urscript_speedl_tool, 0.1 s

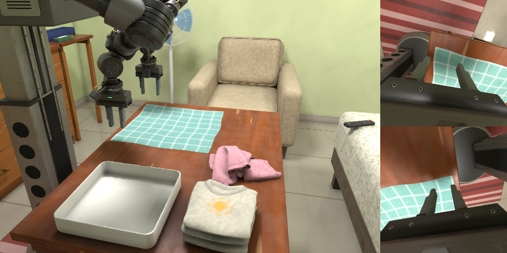R -260 445 943, 0 100 0, -97 0 24, 33. L -180 439 1266, 0 100 0, 97 0 -24, 61. Camera 510, 0 44 90, 100 0 0

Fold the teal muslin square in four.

speedl(in_tool([-0.019, 0.007, 0.097, 0.02, 0.02, 0.11]), a=5) # right
rq_move(178) # right
speedl(in_tool([0.010, -0.006, 0.105, 0.01, 0.01, 0.03]), a=5) # left
rq_move(180) # left
